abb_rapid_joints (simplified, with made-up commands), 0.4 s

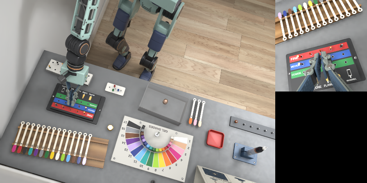R joints 11 52 13 91 3 10 -25, 707 19 71, 48 14 -87, 29 -96 1, 4. Torso joints 396. Base. Camera 942 356 1161, -37 -10 -92, -53 84 11
MoveAbsJ [10.9,52.0,12.7,90.9,3.0,9.8,-25.0], v10, fine, tool0;
g_MoveTo 4.0;
Set_torso [395.9];
Set_base [0.0,0.0,0.0];

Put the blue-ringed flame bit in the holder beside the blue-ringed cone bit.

MoveAbsJ [10.9,53.7,12.7,90.6,2.8,8.4,-25.2], v40, fine, tool0;
g_MoveTo 0.0;
Set_base [-0.1,0.0,0.0];
